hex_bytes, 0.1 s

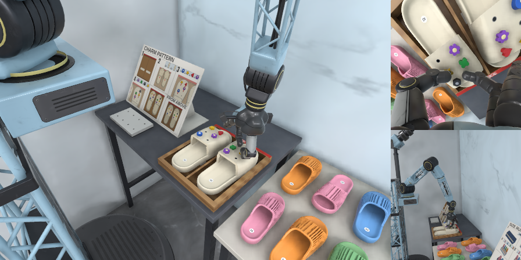R 163 534 591, -9 100 2, -9 -3 100, 21, tips 0 -21 153, 30 123 159, 0 23 161, -30 125 157. Camera 1399, 1 61 80, 100 -1 0

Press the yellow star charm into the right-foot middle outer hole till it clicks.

80482C7A7800800800CBE8007F280F800800800800800800800800800
